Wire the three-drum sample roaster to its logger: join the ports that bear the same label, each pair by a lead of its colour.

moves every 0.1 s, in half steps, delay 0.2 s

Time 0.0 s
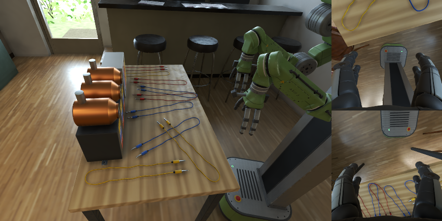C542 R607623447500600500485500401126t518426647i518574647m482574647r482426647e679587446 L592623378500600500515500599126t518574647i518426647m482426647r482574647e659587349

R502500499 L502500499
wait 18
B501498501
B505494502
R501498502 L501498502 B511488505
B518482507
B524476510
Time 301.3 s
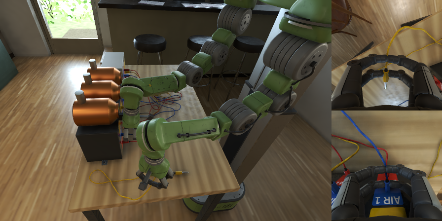C542 R470651372490599499513500401000t518493629i518504629m482512629r482489629e535596422 L500646319501600503407500537000t518506630i518495630m482487628r482510628e567595351

R467494499
R465494499
R463494497
R494504500500500500500
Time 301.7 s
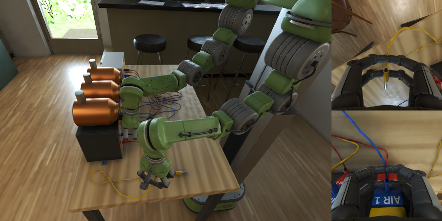C542 R470651371490599498513500401000t518493629i518504629m482512628r482489629e534595422 L501645319501600503407500537000t518506630i518495630m482487628r482510628e567595351

hold
hold
Rr500529478
hold
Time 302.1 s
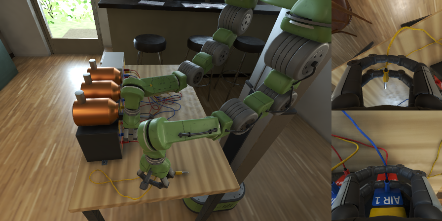C542 R470651371489599498512499401000t518493629i518504629m482511628r482489628e535596422 L500646319501600503407500537000t518506630i518495630m482487628r482510628e567595351

hold
hold
hold
R498502501
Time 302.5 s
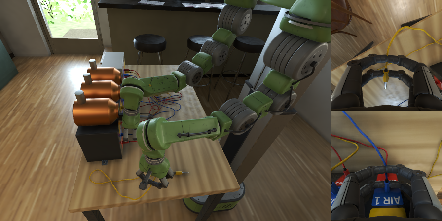C542 R470651371490599498512499401000t518493629i518504629m482511628r482489628e535596422 L500646319501600503407500537000t518506630i518495630m482487628r482510628e567595351

R504502502
R504502502
hold
R504502502
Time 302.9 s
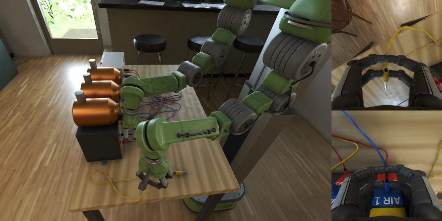C542 R470651371489599498512500401000t518493629i518504629m482512628r482489628e535597422 L500646319502600503407500537000t518506630i518495630m482487628r482510628e567595351

hold
hold
Ri500471474m500472479 L501496507500494500500
R501504502t500512490i500480483m500480486r500521486 L499496514500484500500
Rt500496498i500502496m500497498r500502498 L498494525500470500500
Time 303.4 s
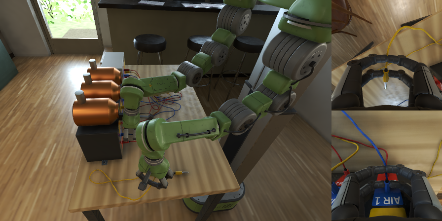C542 R470651371490599498512500401000t518493629i518504629m482512628r482489628e535597422 L500646319502600503407500537000t518506630i518495630m482487628r482510628e567595351

R501502502t500484502i500518501m500511502r500488502 L496492535498458501500
R508494503t501482502i500522502m500514503r500486503 L492490546500446500500
R520482504t501484502i500521503m500515503r500485503 L492488555500438500500
R540464510t500494500i500509501m500507501r500493501 L493486559499434498500
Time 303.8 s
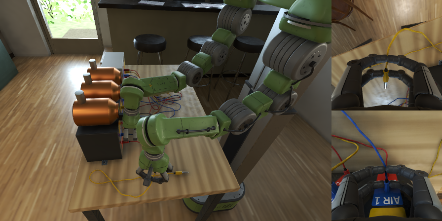C542 R471651371490599498512500401012t518484630i518512629m482515629r482484629e536597422 L499645324500600503401500514000t518506630i518495630m482487628r482510628e568597354

R560454520500500497500t499500500i500502500m500502500r500499500 L495486562499432498500
R573454542t500502500m500499500 L495486562500432500500
R579462564502500496500 L494486561500434500500
R579474580502500493500 L491486563500434500500
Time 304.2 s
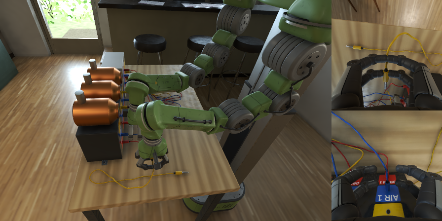C542 R477645373490600498513499401036t518474631i518526631m482526631r482474631e540600425 L497643334500600502404501473000t518506630i518495630m482487628r482510628e568599357

R576484588502498493500e529510533 L490486564500434500500e496498517
R576492591502498493500 L490488564500434500500
R576498591502500493500 L490488564499432498500
R577506592503500492500 L488488566500432500500
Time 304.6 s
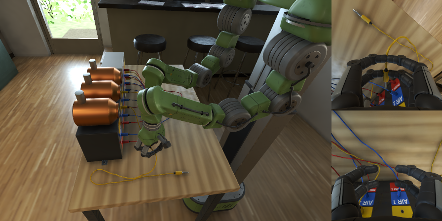C542 R493639388493600499513500401034t519475631i518525631m482525631r482475631e551605436 L495640347499600502427500432000t518506630i518495630m482487628r482510628e568601360

R576510591 L488486566500434500500t500480483
R573518588502498493500 L485488566502434499500
R566524580503498492500 L482488565500434500500
R552524561 L475492556500442500500
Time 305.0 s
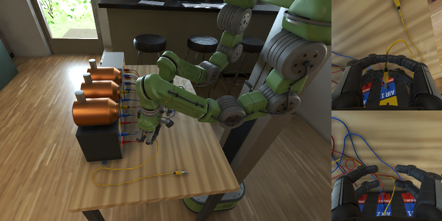C542 R510640408497600499514499401034t519475631i518525631m482525631r482475631e570608454 L492638362499600500472500404000t518506630i518495630m482487628r482510628e565602365

R537520542 L468494546500452500500
R521514524 L464498526502468499500
R510508512 L468504509
R505502503500500497500 L479504500501496502500
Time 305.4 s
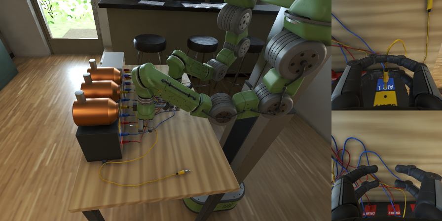C542 R519644419500600500515500401034t519475631i518525631m482525631r482475631e578609460 L487636372499600499508499400000t518506630i518495630m482487628r482510628e559602368

L490500498
L499498498
hold
hold
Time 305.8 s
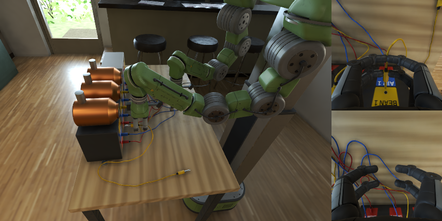C542 R520645420501600500514500401034t519475631i518525631m482525631r482475631e580610461 L482637373500600500515500401000t518506630i518495630m482487628r482510628e554603369

hold
hold
hold
R502500499
R503500497
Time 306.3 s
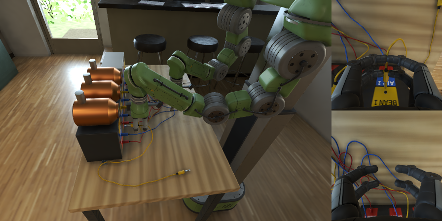C542 R520645420501600500515500401034t519475631i518525631m482525631r482475631e579609461 L482637373499600500515500401000t518506630i518495630m482487628r482510628e554603369

L501498502
hold
hold
hold
L500498500
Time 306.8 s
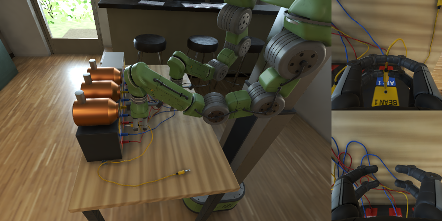C542 R521645420501600500515500401034t519475631i518525631m482525631r482475631e579610461 L482637373499600500515500401000t518506630i518495630m482487628r482510628e554603369

L496498498
L493498498
L492500497
L490500498
L489498496e490492501
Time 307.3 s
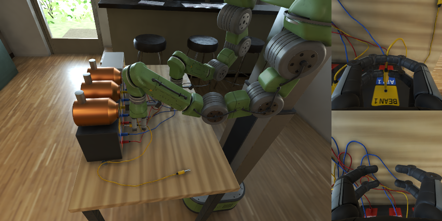C542 R521645420501600500515500401034t519475631i518525631m482525631r482475631e579610461 L480637373499600500515500401000t518505630i518495630m482487628r482510628e553602369

L490498498e491490502
L490496498e491490502
Re499502498 L492498499e493490501
L492496499e492490499
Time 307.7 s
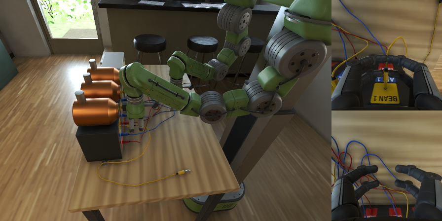C542 R521645420501600500515500401034t519475631i518525631m482525631r482475631e579609461 L478637372499600500515500401000t518505630i518495630m482487628r482510628e551601368

Re499504498 L492498499e492492499
L490498498498500501500
L490498498500500503500
L490498498500500506500
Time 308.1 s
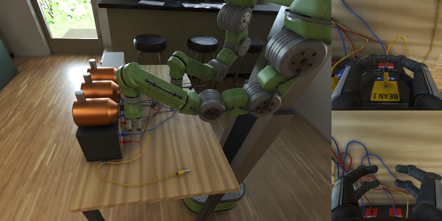C542 R521645420501600500515500401034t519475631i518525631m482525631r482475631e579610461 L475637372499600500515500401000t518505630i518495630m482487628r482510628e549599368

L489498499498500507500
L489498499498500507500
L489496499499500508500
L487496498499500508500
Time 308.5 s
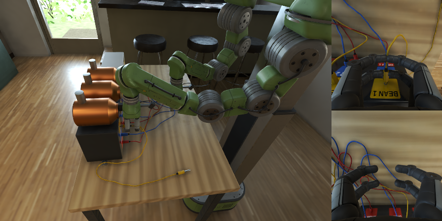C542 R521645420501600500515500401034t519475631i518525631m482525631r482475631e579610461 L473638372496600499515500401000t518505630i518495630m482487628r482510629e549600368

L486496496498500510500
L483496496
L485496497500500506500
L483496496
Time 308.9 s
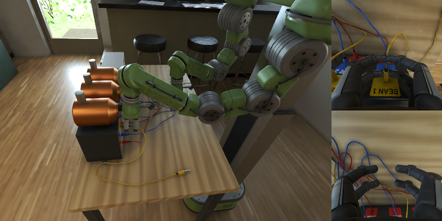C542 R521645420501600500515500401034t519475631i518525631m482525631r482475631e579610461 L472638371491600499515500401000t518505630i518495630m482487629r482510629e549602368

L485496497
L482496497
L478496496
L474496494
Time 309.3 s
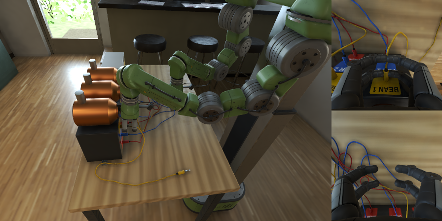C542 R521645420501600500515500401034t519475631i518525631m482525631r482475631e579610461 L470638371490599499515500401000t518506630i518495630m482488629r482510629e548602368

L469496495
L468496493
L492506499500500500500m500529478
hold
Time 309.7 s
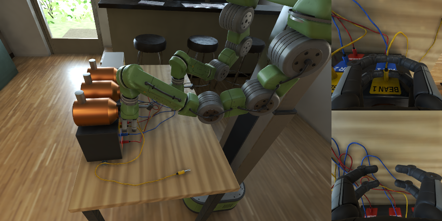C542 R522645420500600500515500401034t519475631i518525631m482525631r482475631e579610461 L470638371490599499515501401000t518506630i518495630m482488628r482510629e547602368

hold
L492502499m500529479r500471478
hold
hold
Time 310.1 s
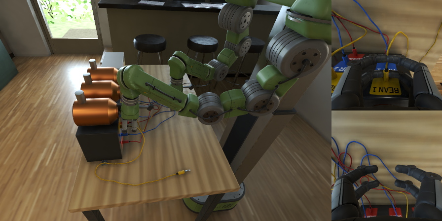C542 R521645420501600500515500401034t519475631i518525631m482525631r482475631e579610461 L470638371489599499515501401000t518506630i518495630m482488628r482510628e548603368

L497502500
L504502502
L504504502
L504504502
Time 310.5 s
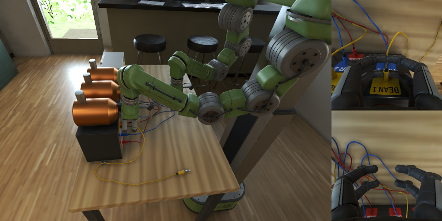C542 R521645420501600500515500401034t519475631i518525631m482525631r482475631e579610461 L470638371489599499515501401000t518506630i518495630m482488628r482510628e549603368

hold
hold
R490496506 L503504503500500497500t500483486i500527477m500526482r500474481
R475492514 L501504502t500496495i500511490m500513492r500488492
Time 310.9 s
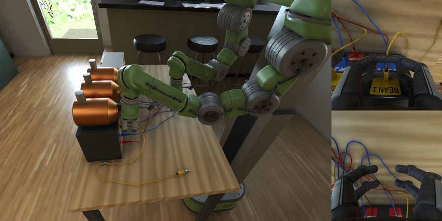C542 R521645420501600500514500401034t519475631i518525631m482525631r482475631e579610461 L470638371489599499515501401000t518506630i518495630m482488628r482510628e549603368

R451486526e477474491 Lt500512501i500489499m500495501r500507501e497502500
R430482539 L503502500t500518501i500480501m500488502r500514502
R411478547 L510494502t500519501i500479501m500486503r500516503
R404476551 L520482504t500511501i500486502r500512502
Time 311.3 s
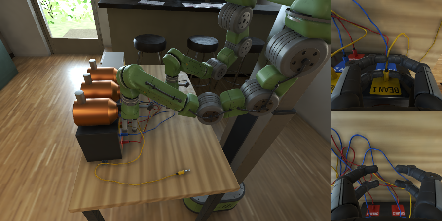C542 R514643424501600500515500401034t519475631i518525631m482525631r482475631e577608460 L470638371490599499515501401004t518511629i518492628m482486628r482513628e549603368

R402472555 L535468504500502500500t500503501i500495501m500496501r500504501
R408474561 L547464502500506500500t500499500
R420476569 L547468491500522500500i500501500m500501500
R432480577 L539480477499540498500r500499500
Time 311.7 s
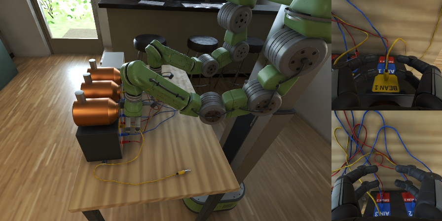C542 R493639434502600500515499401034t519475631i518525631m482525631r482475631e564602457 L475634372490600499514501401035t518526631i518475631m482474631r482526631e551602369

R444484591501500504500 L528494462500558497500
R458488602 L520502453499570496500
R476492610 L514504449500576497500
R493496612 L511506448499578498500
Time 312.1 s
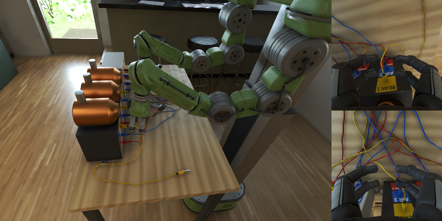C542 R479635454501600499515499401034t519475631i518525631m482525631r482475631e551597461 L482631365491600503476501403034t518525631i518475631m482475631r482525631e559599365

R512504611 L509508450499578498500
R527510611 L509508450497580500500
R548516604 L507506449497578500500
R565524594 L505506454497578500500
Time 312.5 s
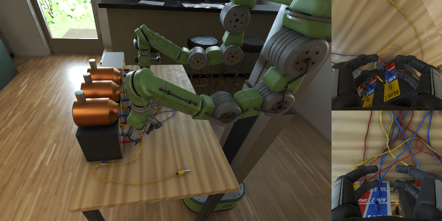C542 R479635475500600499515499401034t519475631i518525631m482525631r482475631e551596467 L484632356495600506433501426034t518525631i518475631m482475631r482525631e559596362

R579530577 L503506455497578500500
R583532560 L503506455497578500500
R571526542 L505508456497578500500
R550520528 L503508458498578501500
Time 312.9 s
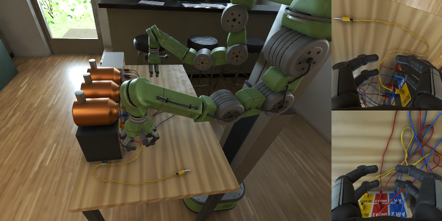C542 R494641494500600499515499401034t519475631i518525631m482525631r482475631e564601471 L484634345499600506402501479034t518525631i518475631m482475631r482525631e558591357

R530512514 L500506460498578501500
R517506507 L501508462498578501500
L504508465497578503500
L505506466497578503500
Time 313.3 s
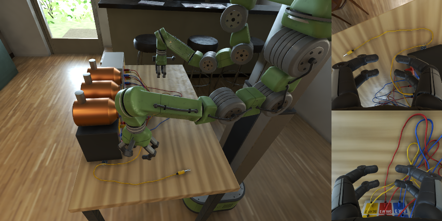C542 R501644498500600500515500401034t519475631i518525631m482525631r482475631e570603470 L485636338502600505404501528034t518525631i518475631m482475631r482525631e557588355

L507506468498578501500
L507506468498578501500
L508506469500576503500
L508508472500572503500
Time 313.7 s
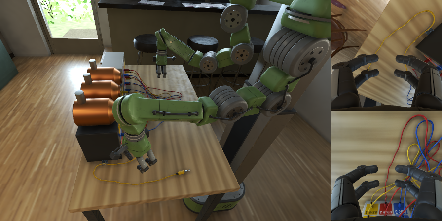C542 R502644499500600500515500401034t519475631i518525631m482525631r482475631e570602470 L485638330503600502439500579034t518525631i518475631m482475631r482525631e556584353

L509506479498556501500
L508502485498538501500
L506500492498522501500
L503500497500510500500
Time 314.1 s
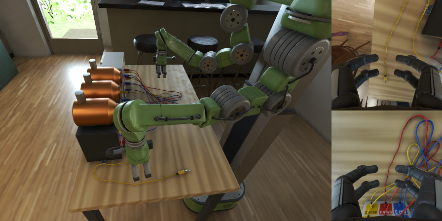C542 R502644499500600500515500401034t519475631i518525631m482525631r482475631e570602470 L487639326503600501473500596034t518525631i518475631m482475631r482525631e557583352

L502500499500504500500
hold
hold
hold
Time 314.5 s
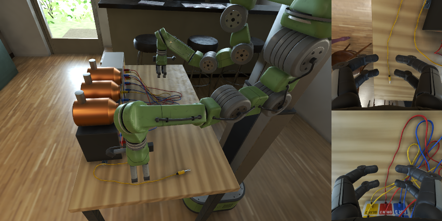C542 R502644499500600500515500401034t519475631i518525631m482525631r482475631e570602470 L487639325503600501481500598034t518525631i518475631m482475631r482525631e557583351

B497497500
B488490500
B477479500
B466469500
L510488512 B460462500
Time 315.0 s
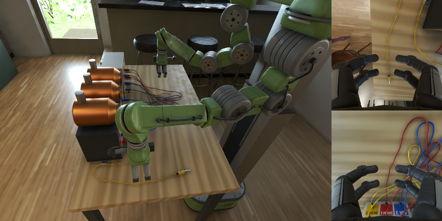C542 R503645500501600501515500401034t519475631i518525631m482525631r482475631e572602471 L488640326503600501481500598034t518525631i518475631m482475631r482525631e559583353

B457460500
B460462500
B467469500
B478479500
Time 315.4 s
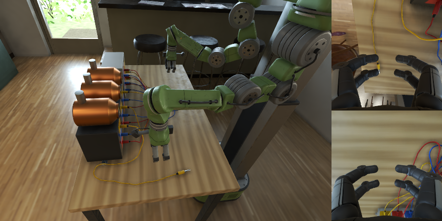C542 R520644520500600500514500401034t519475631i518525631m482525631r482475631e585602487 L505638346502600500481500598034t518525631i518475631m482475631r482525631e573583369

B490490500
hold
hold
hold
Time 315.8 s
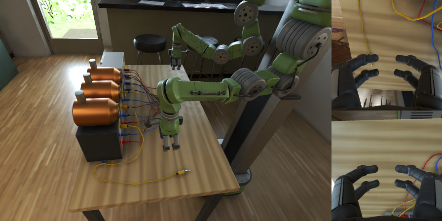C542 R526644528500600500515500401034t519475631i518525631m482525631r482475631e594602499 L511638354502600500481500598034t518525631i518475631m482475631r482525631e581583380

hold
hold
hold
hold
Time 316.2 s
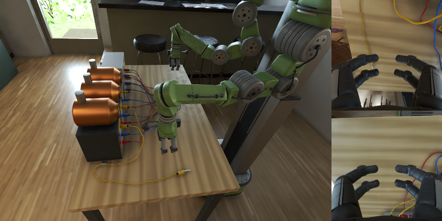C542 R525644527500600500515500401034t519475631i518525631m482525631r482475631e594602498 L510639353503600501481500598034t518525631i518475631m482475631r482525631e581583380

hold
hold
L505506493500498500500
L512512487500494500500
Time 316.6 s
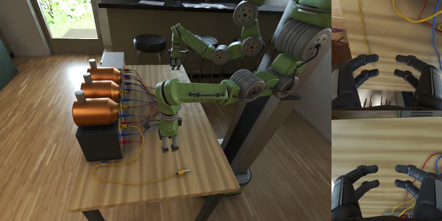C542 R525644527500600500515500401034t519475631i518525631m482525631r482475631e594602498 L510639353503600501481500598034t518525631i518475631m482475631r482525631e581583380

L521524472500490500500
L527536458500486500500
L534550444500480500500
L537558439500478500500
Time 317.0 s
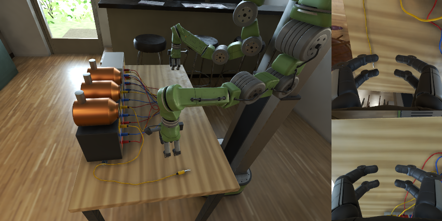C542 R525644527500600500515500401034t519475631i518525631m482525631r482475631e594602498 L514644348503600501474500597034t518525631i518475631m482475631r482525631e583585378

L534558444500480500500
L529554457500484500500
L517542474500490500500
L508532491
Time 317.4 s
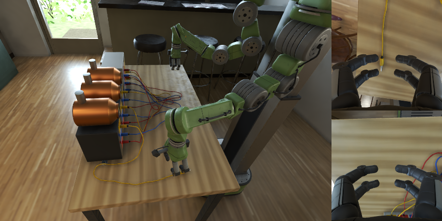C542 R525644527500600500515500401034t519475631i518525631m482525631r482475631e594602498 L520656337503600502461499592034t518525631i518475631m482475631r482525631e585591374

L502520499
L501510502
L501502502
hold
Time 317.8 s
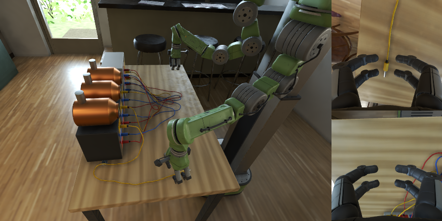C542 R525644527500600500515500401034t519475631i518525631m482525631r482475631e594602498 L521661335503600502459499591034t518525631i518475631m482475631r482525631e585593374

hold
L501506502500506500500t500498500i500503500m500503500r500497500e498514501
L503514503499510498500t500495500i500505500m500505500r500495500e500516503
L501524504499512498500i500505500m500505500r500495500e500516503
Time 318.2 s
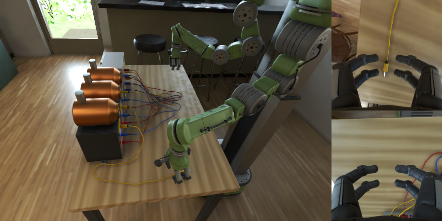C542 R525644527500600500515500401034t519475631i518525631m482525631r482475631e594602498 L521661335503600502460499591033t518525631i518476631m482475631r482525631e585593374

L500528503498512501500i500505500m500505500r500495500e498510501
L503532503498508501500t500498500i500505500m500505500r500495500e500512500
L503528503500506500500t500498500i500505500m500505500r500495500e500508500
L501518502t500497500i500505500m500505500r500495500
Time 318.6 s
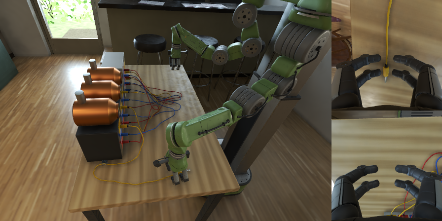C542 R525644527500600500515500401034t519475631i518525631m482525631r482475631e594603498 L521667336504600501467500595023t518520631i518481631m482481631r482519631e585596374

L502510499t500496500i500505500m500505500r500495500
Lt500496500i500505500m500505500r500495500
Lt500496500i500505500m500502500r500499500
Lt500496500i500505500m500500499
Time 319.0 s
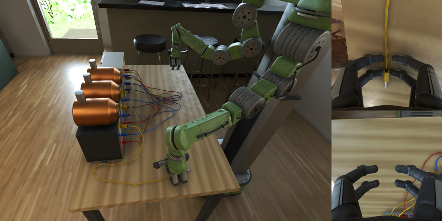C542 R525644527500600500515500401034t519475631i518525631m482525631r482475631e593603498 L521670336503600501469500595012t518516630i518488630m482486631r482513631e585597374

Lt500496500i500505500
Lt500496500i500505500
Lt500496501i500504501
Li500504500
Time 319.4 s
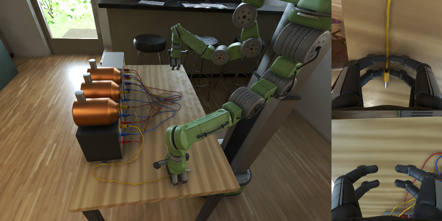C542 R525644527500600500515500401034t519475631i518525631m482525631r482475631e593603498 L521670336503600501469500595003t518512630i518492630m482486631r482514631e585598374

Lt500496500i500505500
Lt500496500i500506500
Lt500500499i500501499
Lt500492494i500513491m500513493r500486492
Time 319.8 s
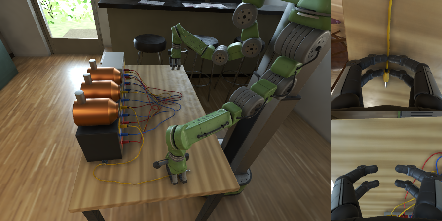C542 R525644527500600500515500401034t519475631i518525631m482525631r482475631e593603498 L521670336503600501469500595000t518509631i518494632m482486630r482514631e585598374

Lt500484487i500524479m500525483r500475482
Lt500478482i500531471m500531474r500469473
Lt500479484i500530473m500530476r500470476
Lm500529477
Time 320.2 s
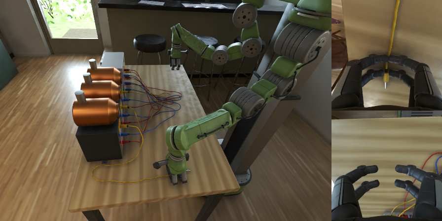C542 R525644527500600500515500401034t519475631i518525631m482525631r482475631e593603499 L521670336503600501469500595000t518508629i518495629m482488629r482511629e585598374

Lt501481485
Li500529474
hold
hold
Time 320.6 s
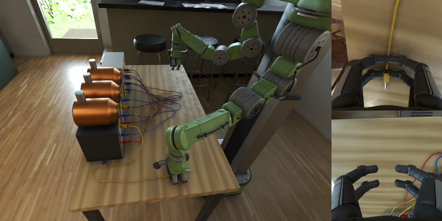C542 R525644527500600500515500401034t519475631i518525631m482525631r482475631e593603498 L521670336504600501469500595000t518507629i518496629m482488629r482511629e585598374

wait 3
L501488502
L501474502500498500500
L498456507498488501500
L495448515500476500500
